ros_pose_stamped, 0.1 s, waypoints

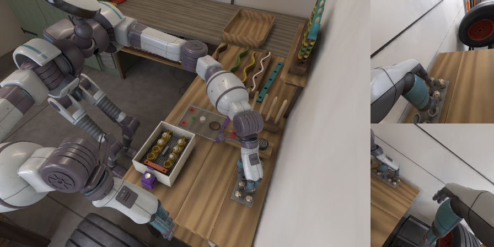R 751 -484 283, -1 0 -100, 100 0 -1, 119, tips 21 -14 152, 30 130 154, 6 130 155. L 966 -161 57, -3 -2 -100, -70 71 0, 18, tips 21 -31 153, 23 -85 155, 9 -54 93. Base. Camera 930 -586 880, -29 56 -78, 90 44 -2
right_pose: {position: {x: 0.7507, y: -0.4842, z: 0.2833}, orientation: {x: -0.707, y: -0.708, z: 0.005, w: 0.001}}
right_gripper: {position: 0.1190}
right_thumb: {thumb_x: 0.0213, thumb_y: -0.0136, thumb_z: 0.1519}
right_index: {index_x: 0.0299, index_y: 0.1296, index_z: 0.1536}
right_middle: {middle_x: 0.0058, middle_y: 0.1303, middle_z: 0.1545}
left_pose: {position: {x: 0.9659, y: -0.1613, z: 0.0565}, orientation: {x: 0.381, y: -0.924, z: 0.005, w: 0.016}}
left_gripper: {position: 0.0182}
left_thumb: {thumb_x: 0.0211, thumb_y: -0.0311, thumb_z: 0.1534}
left_index: {index_x: 0.0227, index_y: -0.0854, index_z: 0.1546}
left_middle: {middle_x: 0.0086, middle_y: -0.0542, middle_z: 0.0930}
base: {forward: 0.0000, left: 0.0000, turn_left: 0.000}

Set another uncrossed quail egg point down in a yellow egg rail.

right_pose: {position: {x: 0.7505, y: -0.4843, z: 0.2836}, orientation: {x: -0.707, y: -0.707, z: 0.000, w: 0.000}}
right_thumb: {thumb_x: 0.0212, thumb_y: -0.0135, thumb_z: 0.1519}
right_index: {index_x: 0.0300, index_y: 0.1295, index_z: 0.1536}
right_middle: {middle_x: 0.0057, middle_y: 0.1302, middle_z: 0.1545}
left_pose: {position: {x: 0.9659, y: -0.1615, z: 0.0389}, orientation: {x: 0.381, y: -0.924, z: 0.005, w: 0.017}}
left_gripper: {position: 0.0188}
left_thumb: {thumb_x: 0.0213, thumb_y: -0.0306, thumb_z: 0.1526}
left_index: {index_x: 0.0220, index_y: -0.0855, index_z: 0.1544}
left_middle: {middle_x: 0.0086, middle_y: -0.0538, middle_z: 0.0923}
base: {forward: -0.0001, left: -0.0004, turn_left: -0.001}
